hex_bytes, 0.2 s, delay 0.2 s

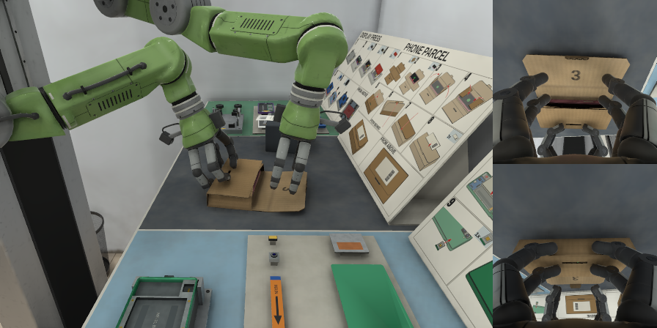R -52 318 615, 39 92 -7, 18 0 98, 43, tips 18 -29 130, 18 30 131, -18 29 131, -18 -29 131. L 75 298 591, -19 98 4, -18 1 -98, 77, tips 19 47 147, 18 -46 146, -18 -47 147, -18 47 147. Base. Camera 1160, -1 42 91, 100 2 0

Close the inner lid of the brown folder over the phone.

800800800800800800A8A800800800800800800800800800800800800800800800800800800642800800800800800800800800800800800800800800800
